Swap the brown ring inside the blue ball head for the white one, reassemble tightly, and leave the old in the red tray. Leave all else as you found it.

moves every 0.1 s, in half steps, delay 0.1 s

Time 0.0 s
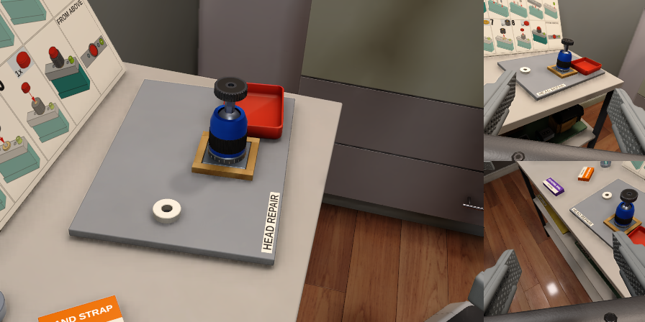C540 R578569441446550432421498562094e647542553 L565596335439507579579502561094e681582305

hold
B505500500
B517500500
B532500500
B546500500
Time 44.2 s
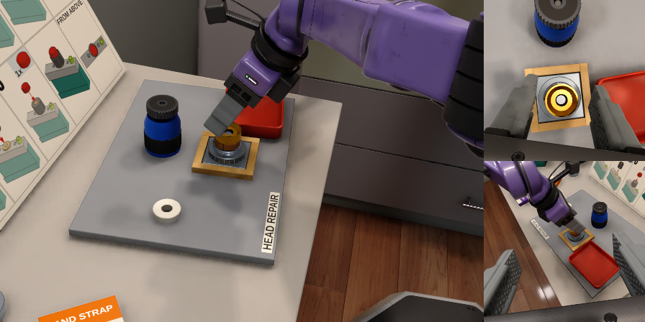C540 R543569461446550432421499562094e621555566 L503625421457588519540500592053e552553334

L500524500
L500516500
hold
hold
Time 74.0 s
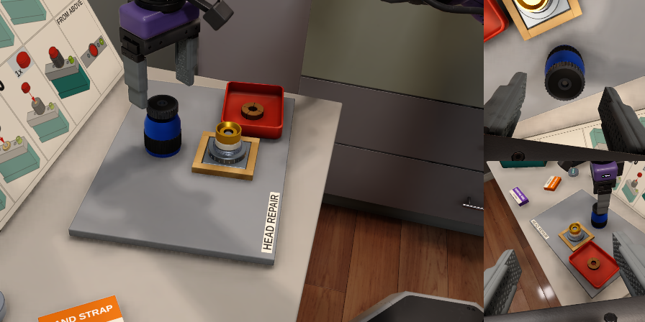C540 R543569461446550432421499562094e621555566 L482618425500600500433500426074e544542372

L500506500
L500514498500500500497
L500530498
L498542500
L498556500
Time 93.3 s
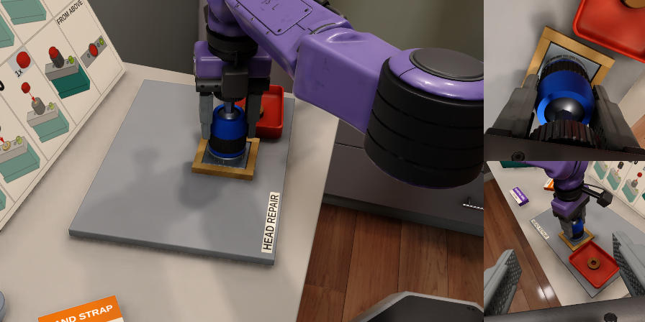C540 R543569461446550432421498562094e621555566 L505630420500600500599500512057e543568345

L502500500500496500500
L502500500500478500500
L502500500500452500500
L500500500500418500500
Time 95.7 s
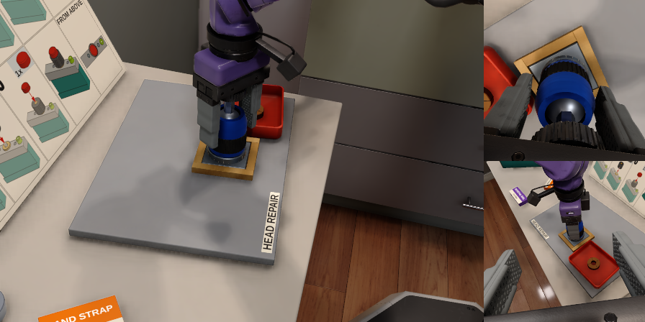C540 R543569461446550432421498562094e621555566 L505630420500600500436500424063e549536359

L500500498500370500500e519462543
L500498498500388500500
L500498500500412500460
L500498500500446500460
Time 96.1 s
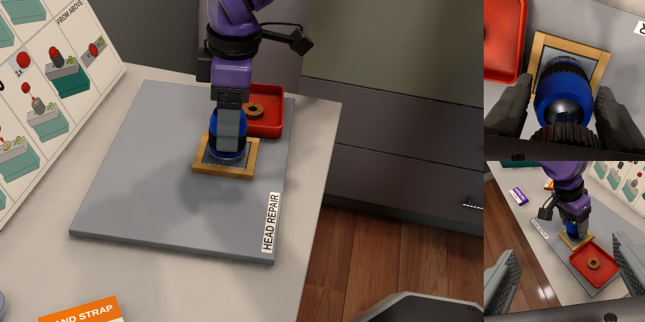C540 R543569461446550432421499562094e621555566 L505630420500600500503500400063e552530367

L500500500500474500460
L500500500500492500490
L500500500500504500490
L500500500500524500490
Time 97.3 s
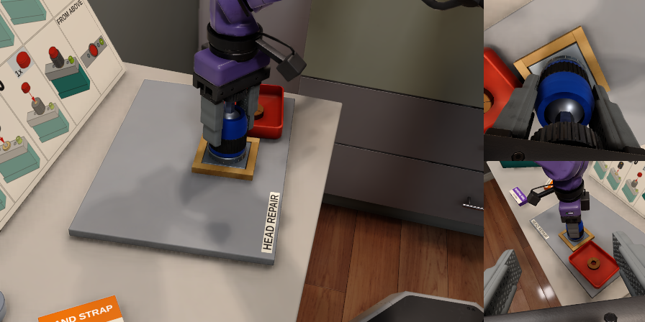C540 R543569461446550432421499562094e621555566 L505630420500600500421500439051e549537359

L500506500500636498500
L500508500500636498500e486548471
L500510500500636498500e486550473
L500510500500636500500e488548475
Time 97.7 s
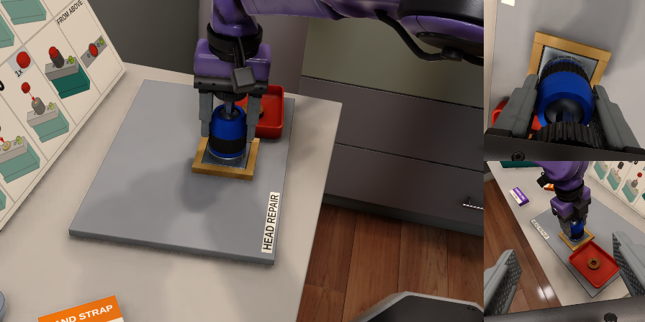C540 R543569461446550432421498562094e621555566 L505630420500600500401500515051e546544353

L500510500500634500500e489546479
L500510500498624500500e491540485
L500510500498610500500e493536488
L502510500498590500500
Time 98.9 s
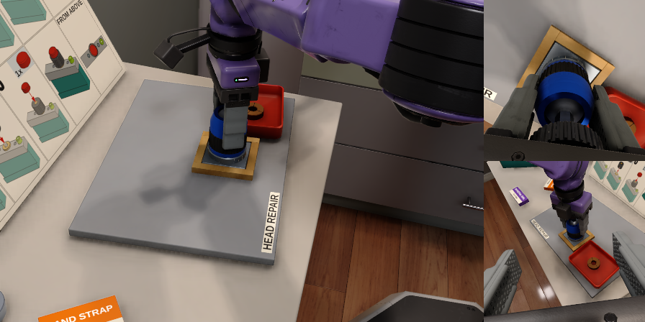C540 R543569461446550432421498562094e621555566 L505631420500600500477500597051e544555348

L502510498498568500500e496522496
L502510498498558500500e496522496
L500510498498538500500
hold
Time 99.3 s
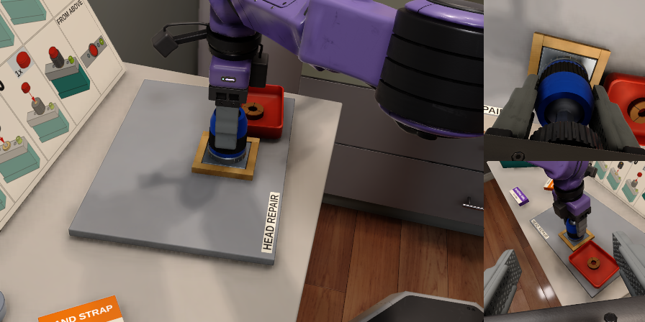C540 R543569461446550432421499562094e621555566 L505631420500600500512500599051e544558347

hold
hold
hold
L502510498498528500500
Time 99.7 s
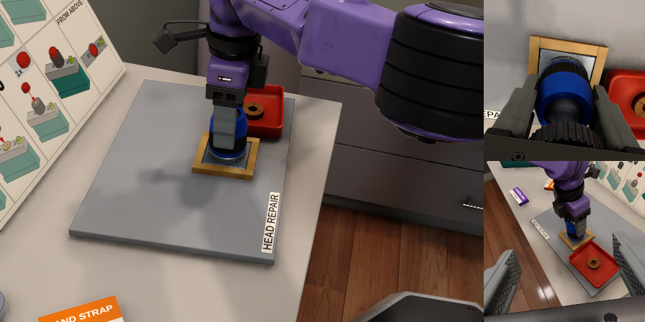C540 R544569461446550432421498562094e621555566 L505631420500600500517500599051e544559347

L502510498498556500500
L502510498498568500500
L500510498498558500500
L500510498498538500500
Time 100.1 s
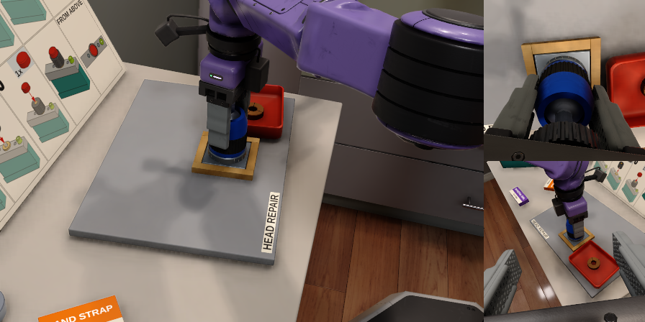C540 R543569461446550432421499562094e621555566 L505631420500600500544500590051e544560346

hold
hold
hold
hold
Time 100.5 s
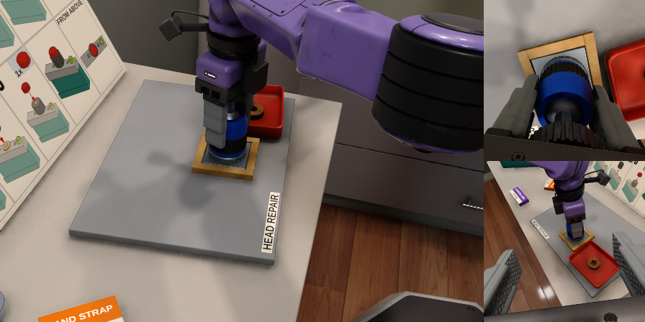C540 R544569461446550432421498562094e621555566 L505631420500600500555500584051e543561346

L500510498498528500500e498516498
L500510498498550500500e498522496
L500510498498548500500
L500510498498530500500
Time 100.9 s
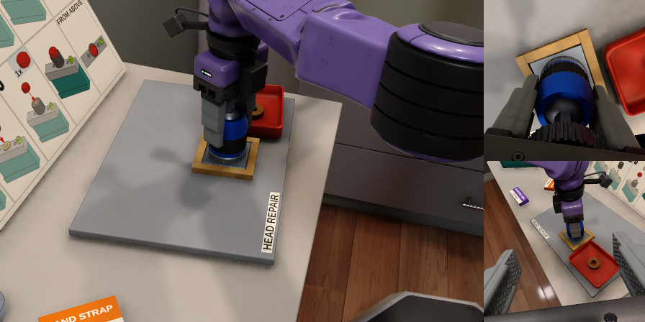C540 R544569461446550432421498562094e621555566 L505631420500600500566500575052e543563346

hold
hold
hold
L500504498500506500500
L500500498500502500522
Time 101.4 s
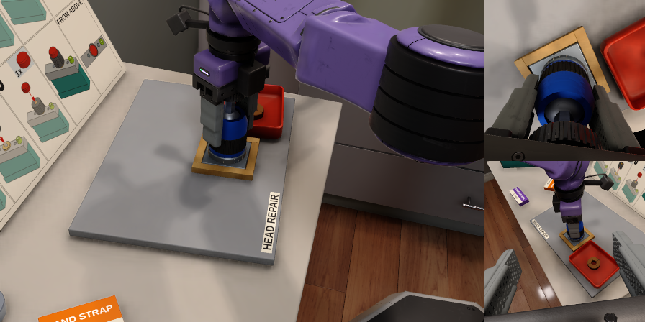C540 R544569461446550432421498562094e621555566 L505631420500600500571500570052e543563346

hold
hold
hold
L502498502
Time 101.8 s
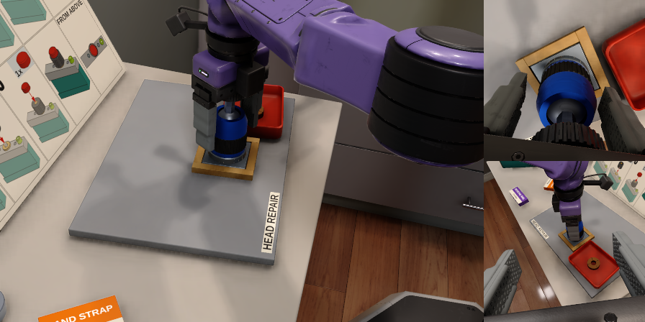C540 R543569461446550432421499562094e621555566 L505631419500600500571500570074e543563346

L502490502
L500480502
L500460500
L500442500
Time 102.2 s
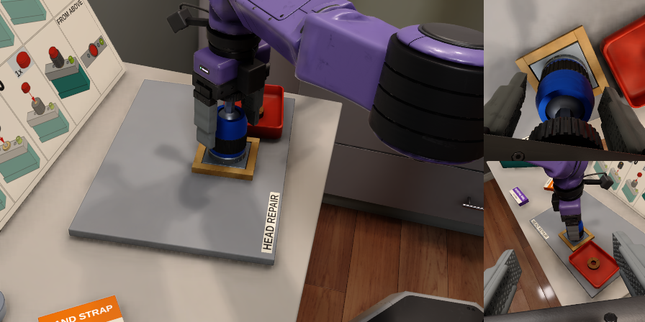C540 R543569461446550432421499562094e621555566 L505629420500600500572500570074e543562346

L502422500
L502410500e510460501
L504404498500496502500e512460497
L510408497502492506508
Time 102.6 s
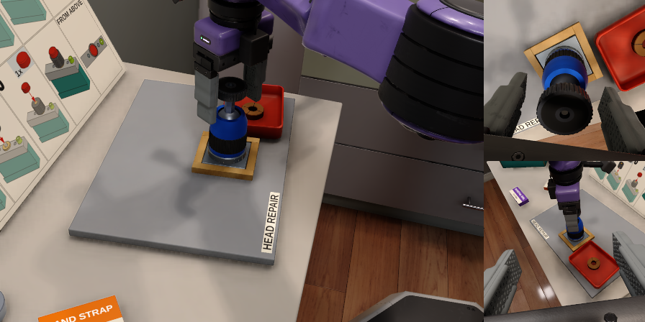C540 R543569461446550432421499562094e621555566 L505617420500600500572500570074e545557345

L525422490507480516500
L541440483514468525509
L556460474522456533500
L562476472526452538503
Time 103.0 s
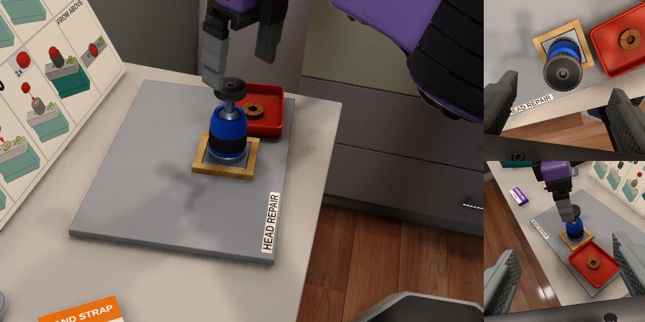C540 R543570461446550432421499562094e621555566 L509603418492600503564503577091e549550340

L554488475524460532500
L539494485519470521500
L520498493511484511500
hold
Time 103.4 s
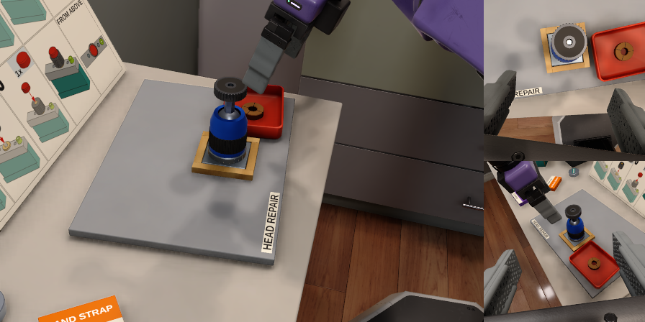C540 R544569461446550432421498562094e621555566 L518600414471595513543501590094e559550327

L502500500
hold
hold
hold
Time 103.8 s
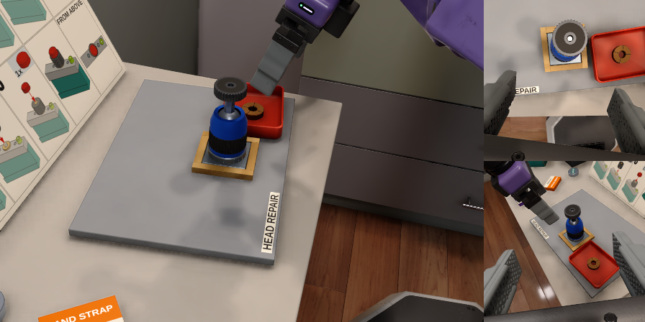C540 R543569461446550432421499562094e621555566 L519600414468594514540500592094e561550326

hold
hold
hold
hold
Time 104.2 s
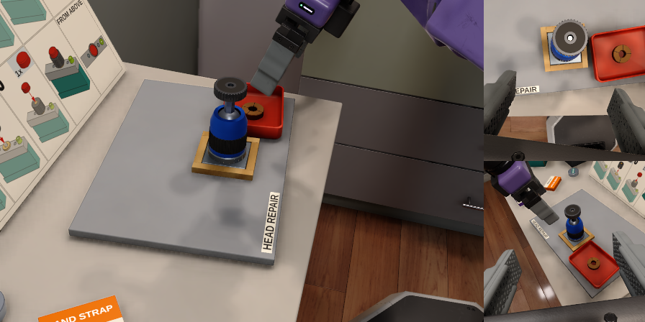C540 R543569461446550432421499562094e621555566 L519600414468594514540500592094e560550326

hold
hold
hold
hold
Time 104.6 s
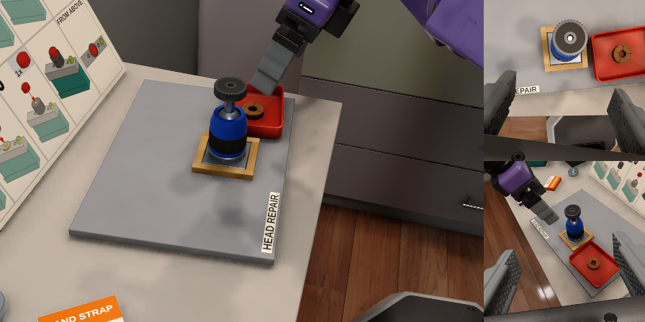C540 R543569461446550432421499562094e621555566 L519600414468594514540500592094e560550326

done
